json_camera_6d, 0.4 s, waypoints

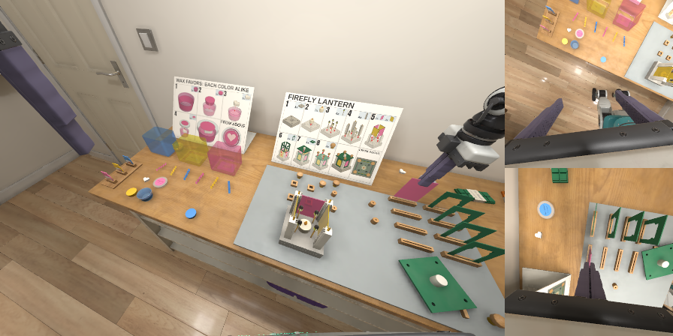R 545 43 533, 0 70 72, -34 67 -66, 1. L -300 -23 218, 0 70 71, 98 -16 15, 128. Base. Camera 543, 0 -70 -72
{"right": {"position": [0.545, 0.043, 0.533], "rotation": [0.942, 0.239, -0.237, -0.337, 0.674, -0.657], "gripper": 0.001}, "left": {"position": [-0.300, -0.023, 0.218], "rotation": [-0.219, -0.696, 0.684, 0.976, -0.155, 0.155], "gripper": 0.128}, "base": [0.000, 0.000, 0.000]}

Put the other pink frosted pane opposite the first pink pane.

{"right": {"position": [0.483, 0.015, 0.473], "rotation": [0.941, 0.239, -0.238, -0.337, 0.673, -0.658], "gripper": 0.000}, "left": {"position": [-0.300, -0.023, 0.218], "rotation": [-0.211, -0.698, 0.684, 0.977, -0.150, 0.148], "gripper": 0.128}, "base": [0.000, 0.000, 0.000]}
